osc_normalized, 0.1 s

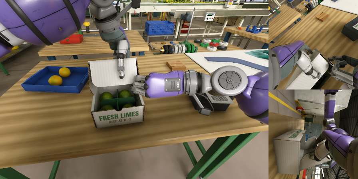R 513 -67 133, 77 48 -42, -41 87 26, 10, tips 15 28 124, 16 64 125, 6 43 73, -10 40 66. L 560 -31 165, -38 -4 -93, -89 28 35, 56, tips 15 1 124, 15 -95 125, 6 -44 70, -10 -41 62. Base. Head -8 38. Camera 213 -12 360, 78 -11 -62, -14 -99 0

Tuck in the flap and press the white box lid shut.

[-0.059, -0.018, -0.019, -0.014, 0.002, -0.014, 0.79, 0.000, 0.000, 0.000, 0.000, 0.000, 0.000, 0.000, 0.000, 0.000, 0.000, 0.000, 0.000, 0.000, 0.000, 0.000, 0.000, 0.000, 0.000, -0.10, -0.004, 0.008, -0.002, 0.000, 0.000, 0.000, 0.000, 0.000, 0.010, 0.000, 0.000, 0.000, 0.000, 0.000, 0.000, 0.000, 0.000]
